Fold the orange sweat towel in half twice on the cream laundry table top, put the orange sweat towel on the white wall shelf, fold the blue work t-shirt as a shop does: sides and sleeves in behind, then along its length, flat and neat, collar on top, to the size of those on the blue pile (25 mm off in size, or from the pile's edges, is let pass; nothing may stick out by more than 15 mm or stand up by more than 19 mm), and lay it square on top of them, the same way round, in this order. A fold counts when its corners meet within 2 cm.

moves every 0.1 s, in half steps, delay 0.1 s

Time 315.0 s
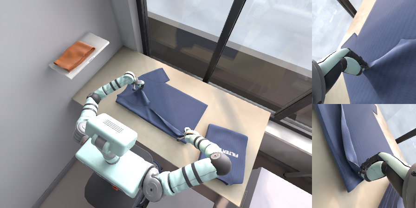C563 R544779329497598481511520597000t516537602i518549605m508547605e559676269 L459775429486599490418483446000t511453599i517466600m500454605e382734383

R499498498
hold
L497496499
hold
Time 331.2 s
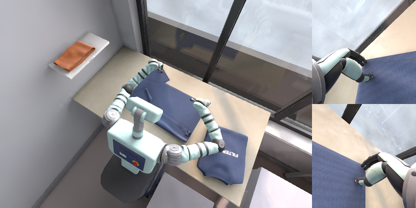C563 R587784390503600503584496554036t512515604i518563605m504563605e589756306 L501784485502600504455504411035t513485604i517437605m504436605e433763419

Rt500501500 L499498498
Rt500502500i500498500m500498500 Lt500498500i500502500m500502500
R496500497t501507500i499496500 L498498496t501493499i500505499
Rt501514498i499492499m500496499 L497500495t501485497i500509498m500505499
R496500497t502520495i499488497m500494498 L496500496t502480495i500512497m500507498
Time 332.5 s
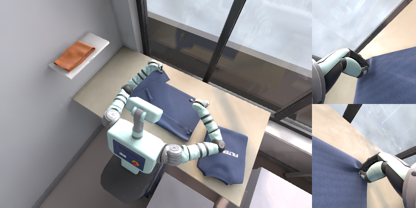C563 R585785389504600503584495554001t514537601i517549603m504550603e589756305 L500784484502600504454504411000t514462601i518454603m504451604e431764419

R494500496m500497500 Lt500495498i499506498m500503499
R494500496i500492498 L497500495i499506498
R494502496t500508497i499491497m500497499 L497500495t501494498i499507498m500502500
Rt500509497m500497499 L496500496t501492497i500508497m500502500
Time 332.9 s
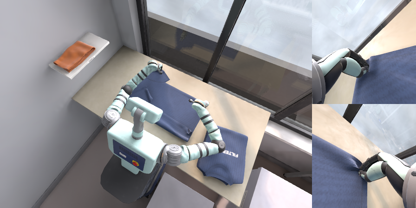C563 R585784388504600503584495554000t514537601i518549604m504549604e589756305 L499784483502600504455504411000t513461601i517454604m504454603e431765419

R496502497m500497499 L496502496m500502500
R496502496i500491497 L497502495t501492497i500509497
R496502496t501509496i500490497m500497499 L497500495m500502500
R496500497 Lt501492497
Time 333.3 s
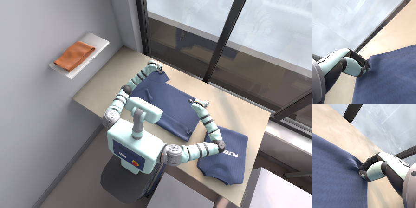C563 R584784388504600503584495554000t514537602i517549604m504548603e589756305 L499784482502600504455505411000t513461601i518455604m504455603e430765419

Rt501510496m500496499 Lt502491496i499509496m500503499
R497502499 Li499510496
Ri499490496 L498500496
Rm500496499
Rt501511495i500489496 Lt502490496
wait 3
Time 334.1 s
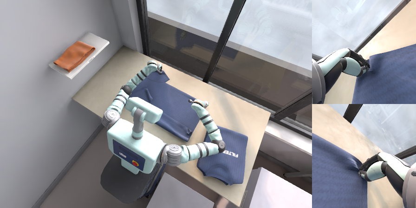C563 R584784388504600503584495554000t514536602i518548605m503547604e590756305 L499784482502600504455504411000t513460601i519456604m503456603e430766419

R496496497 L497490495i498510496m500502499
R496490496498500501500 L495480489
R496484496 L494472487
R496482496t501512495 L492470488m501503499
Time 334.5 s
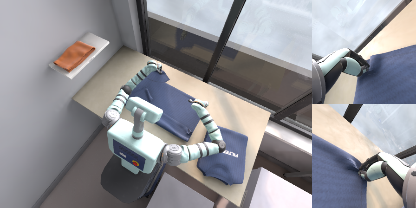C563 R584783387503600502584496554000t514536602i518548605m503547604e590755305 L498782481502600504455504411000t513460601i518455605m503456603e429766419

R496482496 L492472488
R496484496 L493474490
Rm500496499 L495484494t500503503i500503500m500501502
R499494498i498489496 L498494496
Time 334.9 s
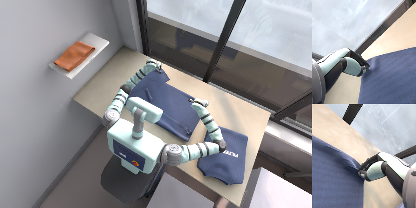C563 R583781387503600502584496554000t514536602i518548605m503546604e590753305 L497777479502600504455504411000t513460602i518455605m504457604e428764419

Lt500503502i499502500m499499501
Rt501513495 Lt501493497i499508497m500503498
Ri500488495 L496496497t500495498i499506498m500502499
Rm501496498 Lt500497499i499504499
Rt501513494 L500498500t500501500i499502499m500499500
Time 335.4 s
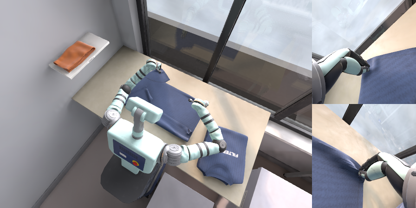C563 R583780387503600502584496554000t514537603i517548605m503546604e590753305 L497777479502600504455504411000t513463604i518456606m504458605e428764419

L502498504t500502500i500500499m500498500
Ri499492497 L502496504t500509500i500491500m500491500
L503498505t500504500i500497500m500496500
L503498505t500507500i500494500m500493500
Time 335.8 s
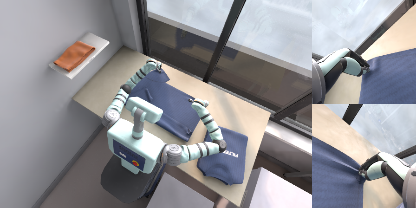C563 R583780387503600502584496554000t514539602i518545604m504545604e590753305 L498777480502600504455504411000t512466604i518454605m504455605e429763419

L503498505t500503501i500498500m500497501
L503498505t500508500i500492500m500492500
L501498506t501503500i500497500m500498500
L500500504t501507500i500494500m500494500
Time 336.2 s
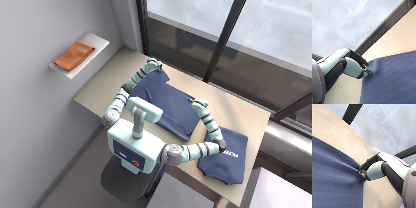C563 R583780387503600502584496554000t514539602i518545604m504545604e590753305 L499777482502600504455504411013t512473605i518448605m504448605e431762419

L502500504t500511500i500490500m500490500
L501500502t500515500i500485500m500485500
L501500502i500489500
L501500502
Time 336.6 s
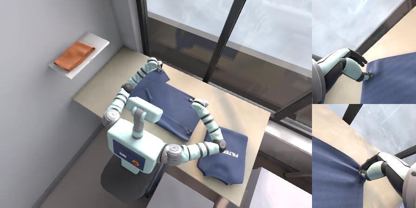C563 R583780387503600502584496554000t514539602i518545604m504545604e590753305 L499778483502600504455504411035t513484605i518436606m504437605e432762419

L500500500
L497504499
L497506499
L497506499
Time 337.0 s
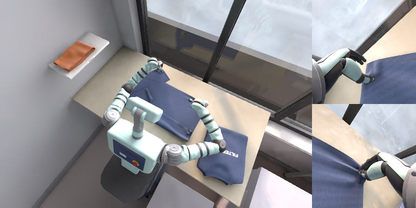C563 R583780387503600502584496554000t514539602i518545604m504545604e590753305 L500779484502600504454504411047t513491604i518431605m504431605e432762419

L498504496
L498502496
hold
hold
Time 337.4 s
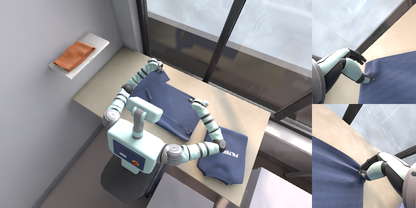C563 R583780387503600502584496554000t514539602i518545604m504545604e590753305 L500780484502600504454504411048t513491604i518431605m504430605e432762419

hold
L494502496
L489508496
L489512496
L491510496
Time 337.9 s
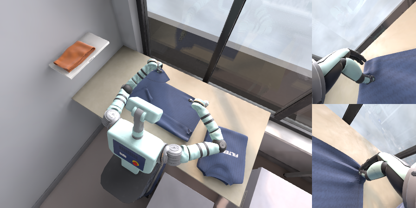C563 R583780387503600502584496554000t514539602i518545604m504545604e590753305 L499782484502600504455504411048t513491604i518431605m504430605e431764419

L494504496
hold
hold
L498498496
L498500496
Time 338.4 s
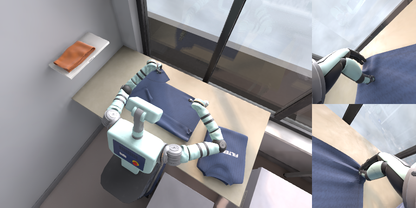C563 R583780387503600502584496554000t514539602i518545604m504545604e590753305 L498783483502600504455504411048t513491604i518431605m504430605e430765419

hold
L497500499
Lt500496500i500502500m500501500
L498500496t500489499i500506499m500503499
L497502495t501478496i500514498m500507499
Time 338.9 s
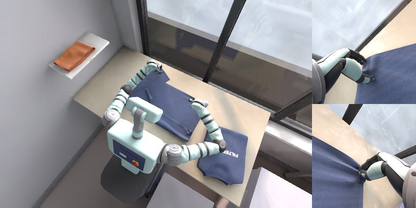C563 R583780387503600502584496554000t514539602i518545604m504545604e590753305 L498784483502600504455504411045t513489604i518432605m504431605e430765419

L496502496t503467490i499521495m500512497
L496500496t503468488i499521494m500514497
L497498495t502483494i500512497
L497500495t501494498i500506499m500505500
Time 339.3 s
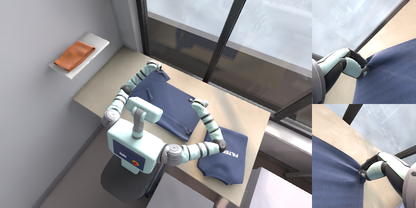C563 R583781387503600502584496554000t514539602i518545604m504545604e590753305 L497785483502600504455504411003t514462598i517450602m504445602e429766419

L496500496t499504502i500500501m500498502
L496500496t498514505i500494502m500495503
L496502496t498517505i501492502
L496502496t499514504i501494502m500498502
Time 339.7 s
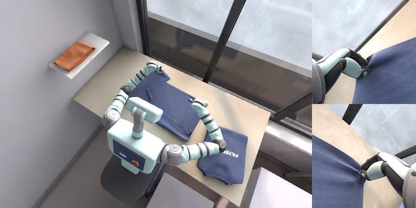C563 R583780387503600502584496554000t514539602i518545604m504545604e590753305 L497785482502600504455504411011t513469602i517447604m504444604e428767419

Rt501511495 L496504496t499512503
L496504496t500504502i500498501m500499501
L496506496t501494499i500505499m500502499
L496504496t502481493i499513496m500507497
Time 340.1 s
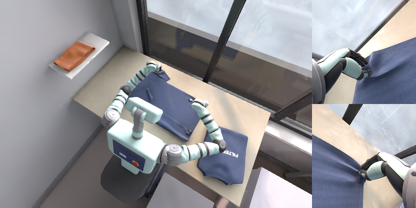C563 R583780387503600502584496554000t514539602i518545604m504545604e590753305 L497784481502600504454504411018t513473604i518442605m503442606e428767419

L496504496t504470485i499521491m500512495
L496500497t504471483i499520491m500512496
L496498496
L496498493t504475485i499519492
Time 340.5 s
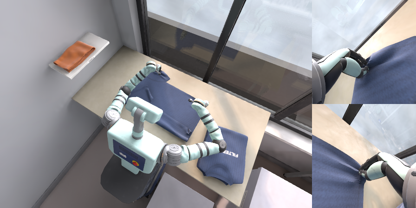C563 R583781387503600502584496554000t514539602i518545604m504545604e590753305 L496785481502600504455504411000t514462600i518450603m503452602e427767418

Lt504474484i498520491m501506497
L496500496i499522490m501507497
L496502496t504473483m501508497
Li498523490
